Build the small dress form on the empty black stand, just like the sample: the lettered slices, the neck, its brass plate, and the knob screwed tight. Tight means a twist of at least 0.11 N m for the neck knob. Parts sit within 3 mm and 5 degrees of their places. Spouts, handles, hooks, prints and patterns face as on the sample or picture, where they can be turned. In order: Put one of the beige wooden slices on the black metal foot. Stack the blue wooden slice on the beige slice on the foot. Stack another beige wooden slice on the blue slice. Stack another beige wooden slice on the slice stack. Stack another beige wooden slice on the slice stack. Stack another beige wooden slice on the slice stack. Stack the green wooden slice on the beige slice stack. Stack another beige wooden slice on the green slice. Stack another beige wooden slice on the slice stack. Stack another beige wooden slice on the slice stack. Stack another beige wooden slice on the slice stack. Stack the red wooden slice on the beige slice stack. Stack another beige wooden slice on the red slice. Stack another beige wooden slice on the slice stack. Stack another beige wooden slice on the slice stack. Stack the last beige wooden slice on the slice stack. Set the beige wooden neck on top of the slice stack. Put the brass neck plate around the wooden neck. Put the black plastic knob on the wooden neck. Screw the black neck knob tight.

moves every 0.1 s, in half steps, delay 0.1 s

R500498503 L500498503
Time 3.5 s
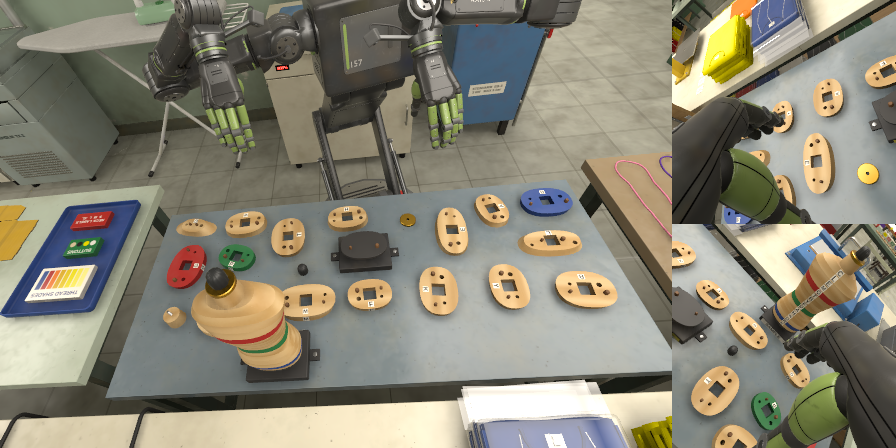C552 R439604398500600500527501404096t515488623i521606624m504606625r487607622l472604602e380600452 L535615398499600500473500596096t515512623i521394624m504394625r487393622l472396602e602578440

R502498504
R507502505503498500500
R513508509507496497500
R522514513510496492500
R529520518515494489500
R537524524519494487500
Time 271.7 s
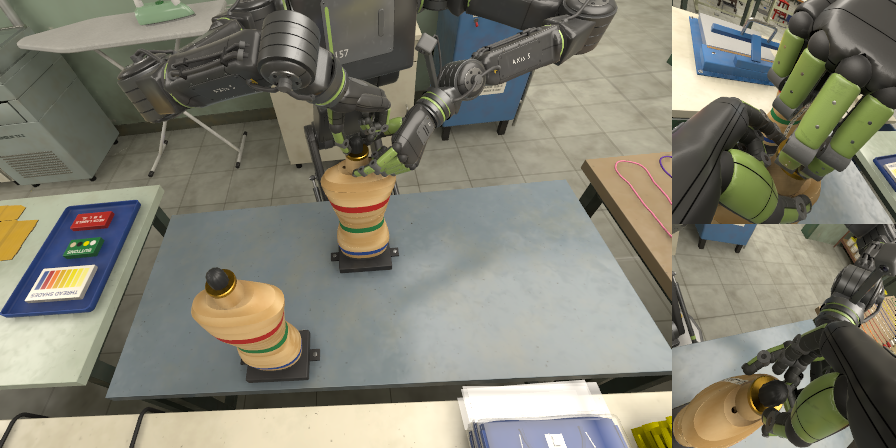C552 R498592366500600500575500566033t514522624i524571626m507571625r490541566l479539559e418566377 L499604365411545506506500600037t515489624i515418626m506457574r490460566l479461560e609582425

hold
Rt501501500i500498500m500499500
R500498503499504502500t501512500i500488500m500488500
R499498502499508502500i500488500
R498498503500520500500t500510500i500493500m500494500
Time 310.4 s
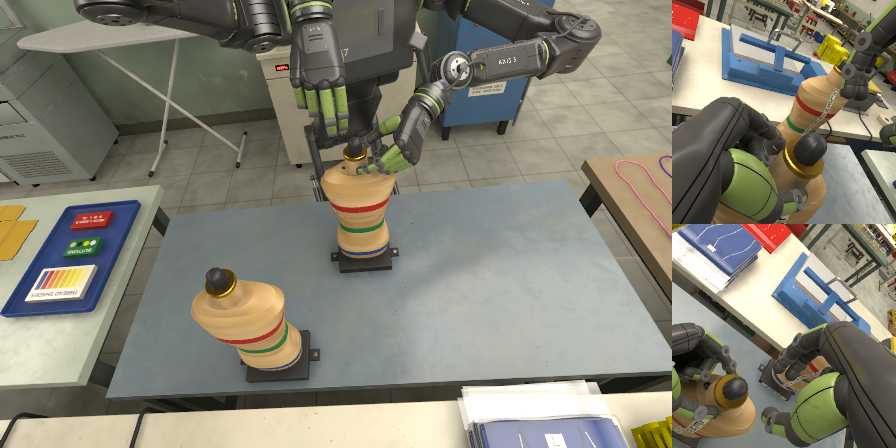C552 R494584366499600500507500400035t515522624i524572625m507573625r490541566l479539559e416534390 L499605366411545492491500600022t515479624i516429625m506456573r490460565l479461559e607593426

R509542504t501510498i500495499m500495499r500500498l500500498 Lt502475494i503526492m500500497r500500497
R498534503t499494501i500503501m500502501r500500501l500500501 Lm500500497r500500497l501499497
R498526503 Lt502476493m500500497r500500497
R499516502t499492502 Lm500500497r500500497l500500498
Rt500497501 Lm500500497r500499497l500500498
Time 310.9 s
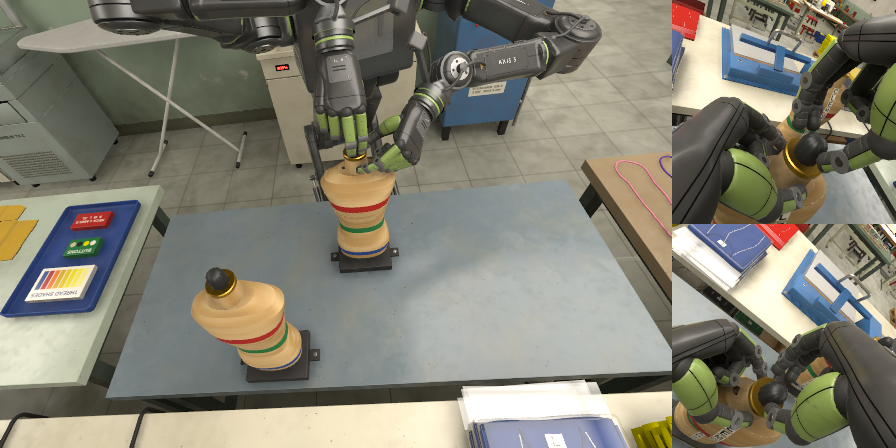C552 R496594366500600500507500400033t515523624i524571625m506571625r490540566l479539559e418537387 L499605366411545492491500600020t515478624i516429625m506456568r490460560l479460555e608593426

hold
Lm500500497r500499498l500499498
hold
hold
Rt500514500i500487500m500488500 Lt502477494m500499499r499499499l500499499
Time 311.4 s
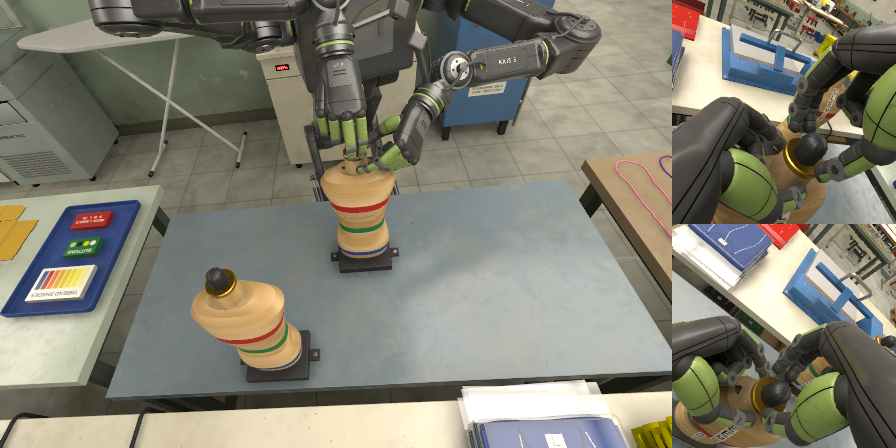C552 R496594366500600500507500400035t515522625i524571626m506572625r490540566l479539559e418537387 L499605366411545492491500600020t515478624i516429625m506456564r490459557l479459552e608593426

hold
R499498504500502500500t500507500i500496500m500494500
Rt501506497i499501498m500502498r500500499 Lr500498499
R500500503500504500500t502514494i499496497m500499497r500500497l500500498
R499500502500506500500t502520492i499491496m500494496l501500497
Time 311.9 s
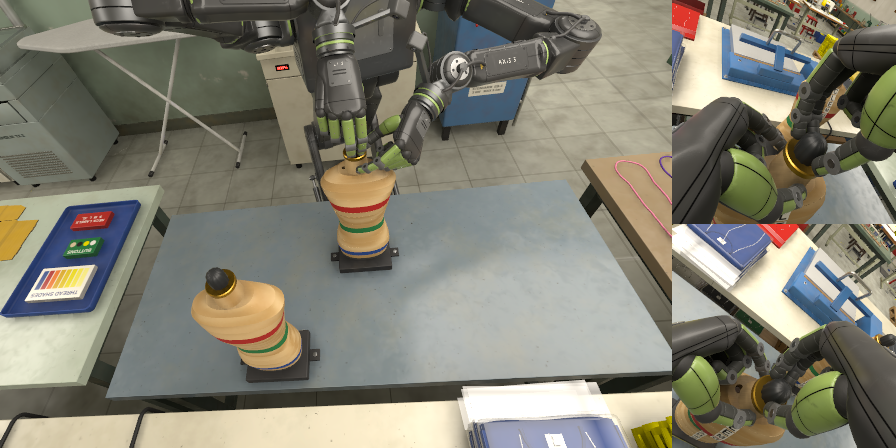C552 R496594366500600500506500400020t515529624i523564625m506565624r490540565l479539559e419537386 L499605366411545492491500600021t515478624i516429625m506455563r490457556l478458551e608593426

R500498500500512500500r500500497
R500498500498518499500t502519494i498490497m500492497r500500497l501501498
R500496503498520499500t503519494i498491498m499493498r500500497l500500498e522486500
R499496502500522500500r500500497l500500498
R500498500500520500500t505519494r500500497l500500498
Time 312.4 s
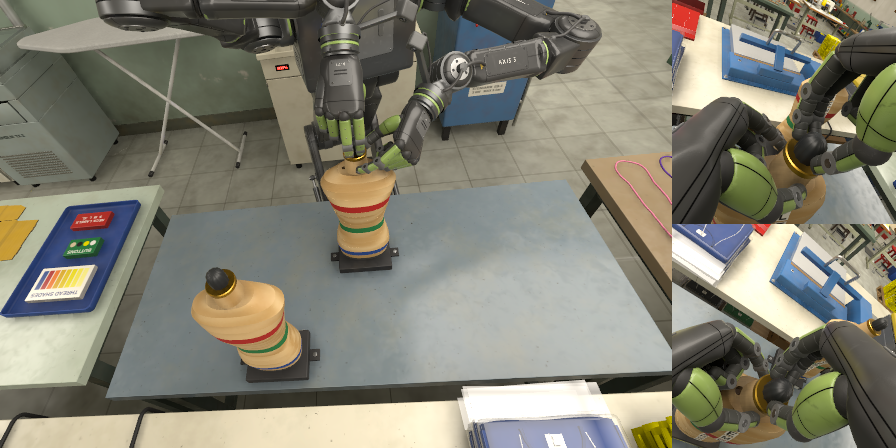C552 R496594366500600500490500400018t512530624i524563625m506564624r490540560l479540555e423534386 L499605366411545492491500600021t515477624i516428626m506455563r490457556l478458551e607593426

R499498502500514500500
R499498502500508500500t507519494r500501498l500501498
hold
hold
R499498502500502500500t508519494r499501499l500501499
R499498502500506500500
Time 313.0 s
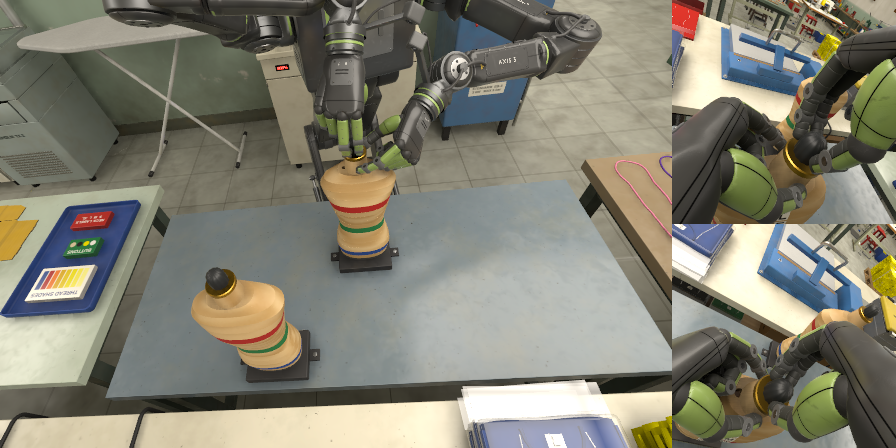C552 R496594366500600500483500401018t511530623i524563625m506564624r491541557l479541552e425534386 L499605366411545492491500600021t515477624i516428626m506455563r490457556l478458551e608592426

R499498502500510500500
R499500502500510500500t509519494m500492497r500501499l500500499
R499500502500512500500
R499500502500514500500 Lt503479494
R499500502500512500500
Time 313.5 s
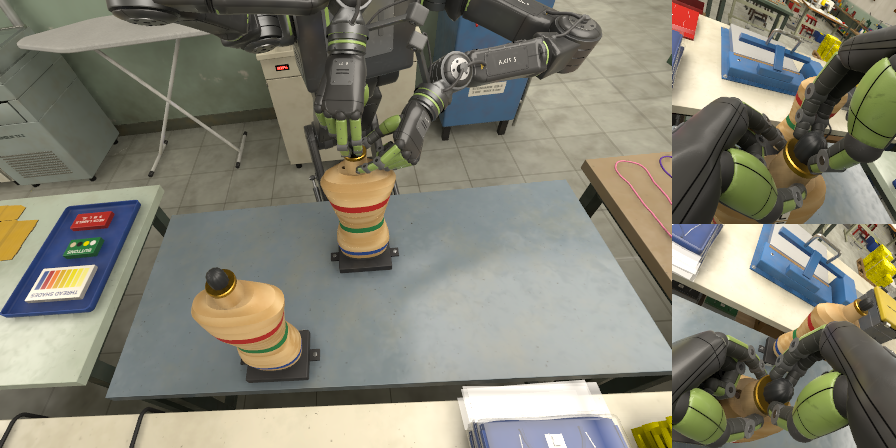C552 R497594366500600500475500403018t511530624i524562625m506564624r490542556l478542551e428533385 L499605366411545492491500600021t515477624i516428626m506455563r490457556l478458551e608592426

R499500502500508500500
Rt510520494i498492497r500501500 Lt503478494
hold
R498500503500502500500
Rt512520493
hold
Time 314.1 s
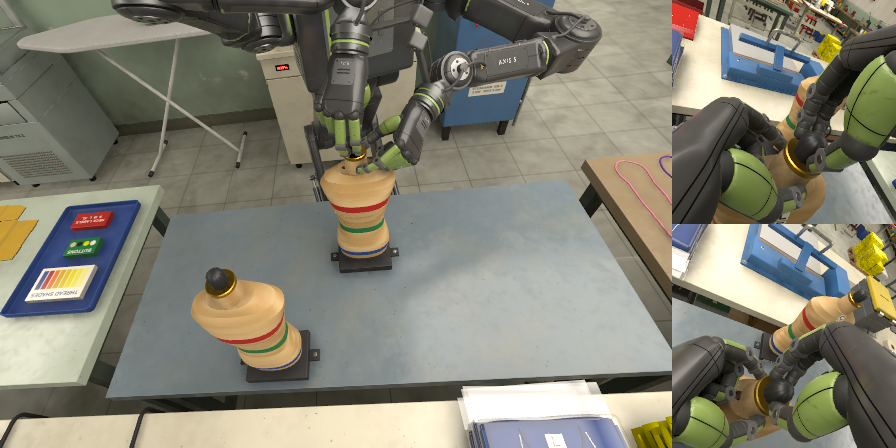C552 R497594366500600500470500404018t512530624i524562624m506564624r490543556l478542551e429533385 L499605366411545492491500600021t515477624i516428626m506455563r490457556l478458551e608592426

hold
R500504503500496500500
R500506503500492500500
R499510502500494500500
R499512502
R499516502502500501500
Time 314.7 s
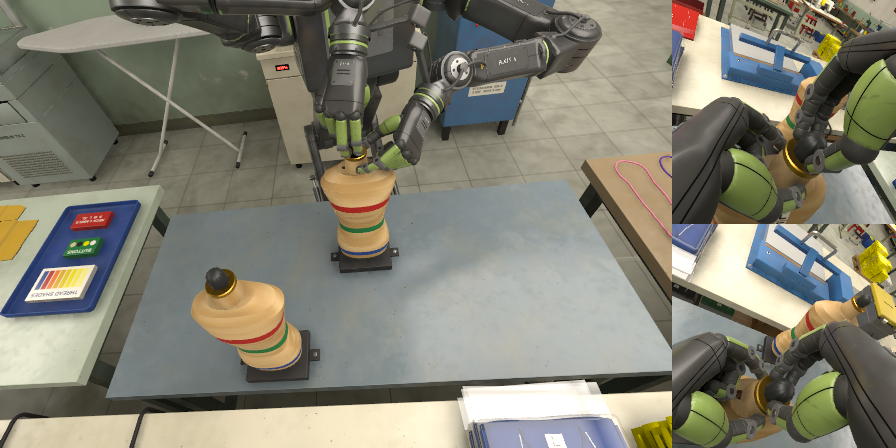C552 R497595366500600499475499403018t513530623i524562624m506564624r490543556l478542551e428534385 L499605366411545492491500600021t515477624i516428626m506455563r490457556l478458551e608592426

R499518502
hold
Rt503520494i499493498m500494498
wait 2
R499508504500500500500t502510497i499497499m500496499 Lt502489498i501514497
R499498504t501500500i499500500m500499500 Lt500499500i500500501
R500498503t501498500i500502500m500502500 Lt500502500i500498500
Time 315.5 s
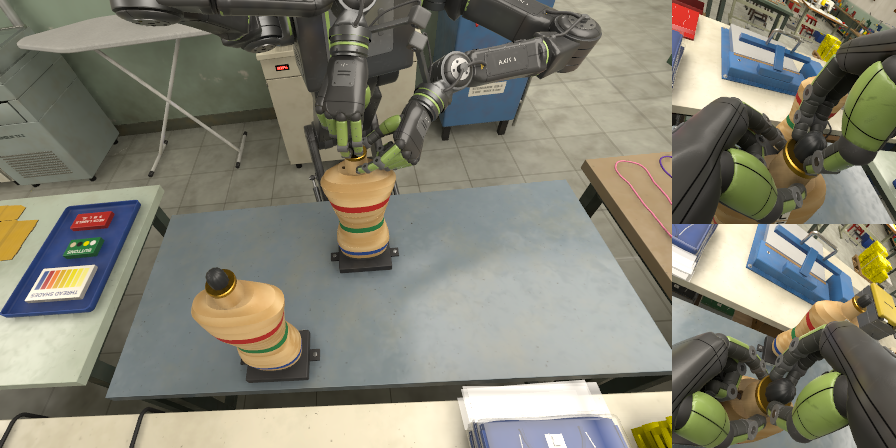C552 R497595366500600499475499403018t512530623i524562624m506564623r490543556l478542551e428534385 L499605366411545492491500600021t515478624i516428626m506455563r490457556l478458551e608592426

Rt501496500i500504500m500503500 Lt500504500i500496500
Rt502489500i500511501m500511501r500499502l500499501 Lt500510500i500491499m500501503r500501502l500501501
R499498504t502477500i500524501m500525501r500500504l501497503 Lt501519500i500484499m500500506r500504504l500501503
Rt501480501i500522501m500520501r500499504l501498505 Lt500514500i499488499m500500506r500501505l500501503
R500494503 L502496504t500507500i499494500m500500506r500501503l501501505
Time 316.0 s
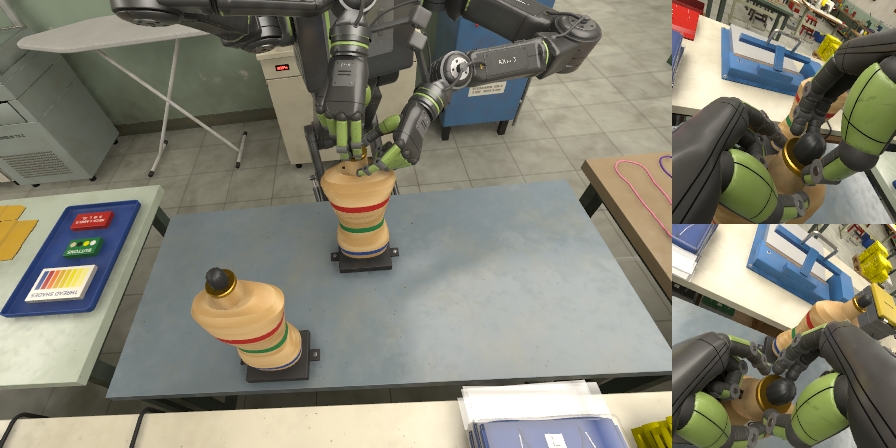C552 R497595366500600499475499403055t514512624i524581626m506583625r490543559l478539553e428534385 L499605366411545492491500600043t515493624i516414625m506456567r490459559l478459553e608593426

R500474503m501503500r500497504l500500502 L514490505m500501505r500499504l500500503
R493452503500498500500r500498504l500500502e486480517 L531482505m500501504l500500503
R469436503500490500500t501500500r500499504 L554474506r500500503
R440432502500480500500l501500502 L574468510r500500502
R414452501500466500500r500500502 L582470511l501500501e555446565
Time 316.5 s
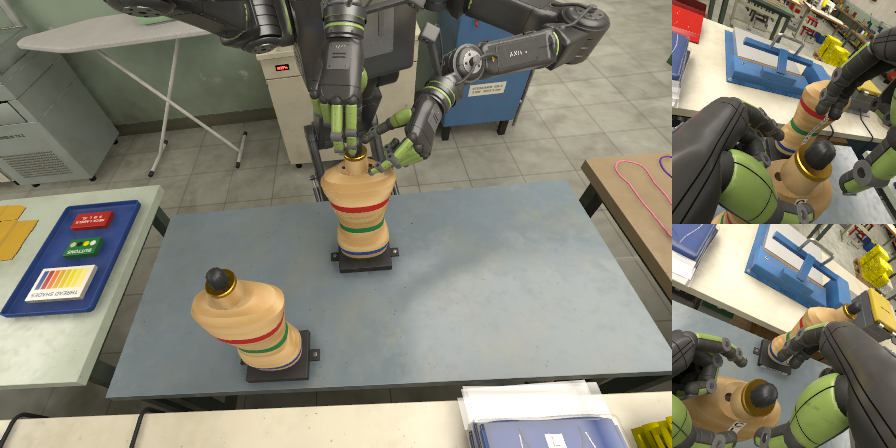C552 R493584366500600499480499402070t515504625i524589625m507589625r490540565l478539557e418531391 L508601367411545492491500600047t515496624i515411626m506457574r490459564l478460558e616586434

R400478501502456501500l500500502 L580474512r500501501e546444564
R395492500502452501500 L563482507r500501501e534458553
R400498501502454501500 L543492505r500501501l500501501e521476536
R420498500502466501500 L520494502
R443502502502480501500
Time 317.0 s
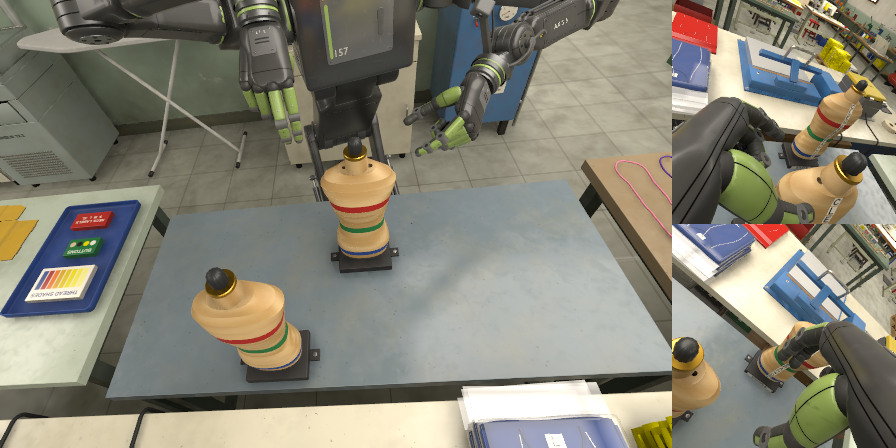C552 R467580366501600500520500402070t515504625i524589625m507589625r490540566l478539559e386548405 L525596368411545491490500600047t515496624i515411626m506457574r490460566l479460559e624577446

R470500501499490502500
hold
hold
L502498504
hold
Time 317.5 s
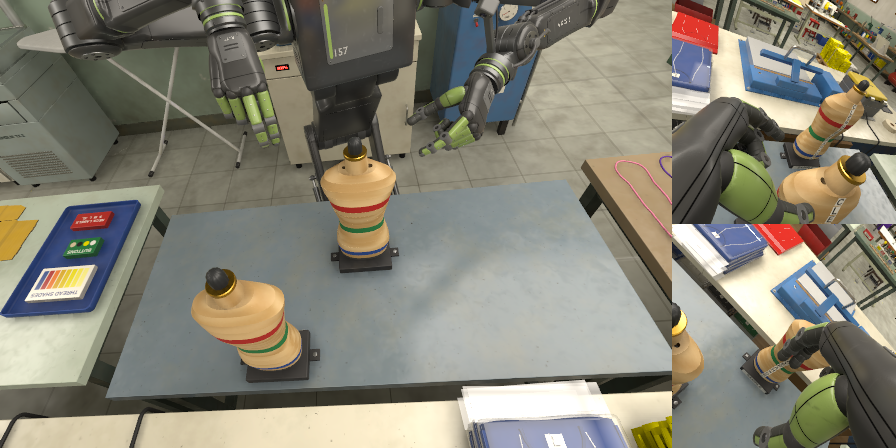C552 R461580366500600500527500404070t515504625i524589625m507589625r490540566l478539559e383552408 L526596368411545492491500600047t515496624i515411626m506457574r490460566l478461559e624576446

hold
hold
hold
hold
hold
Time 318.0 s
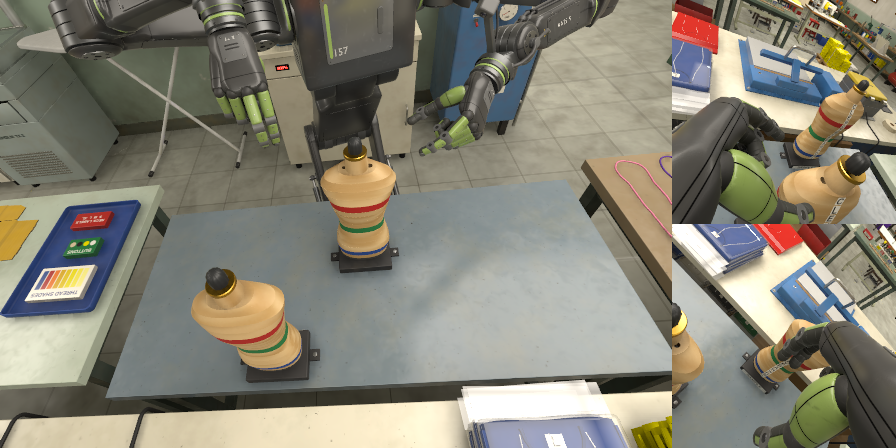C552 R461580366500600500526500404070t515504625i524589625m507589625r490540566l478539559e383552408 L526596368411545492491500600047t515496624i515411626m506457574r490460566l478461559e624576446

hold
hold
hold
hold
hold
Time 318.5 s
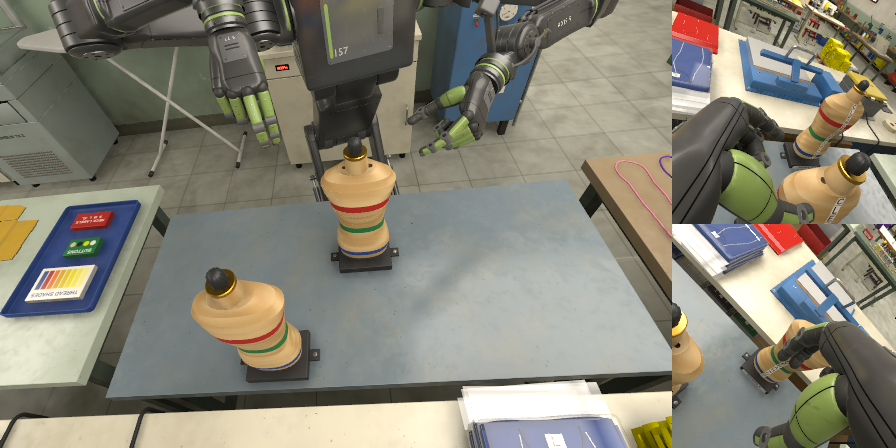C552 R461580366500600500526500404070t515504625i524589625m507589625r490540566l478539559e383552408 L526596368411545492491500600047t515496624i515411626m506457574r490460566l478461559e624576446

done
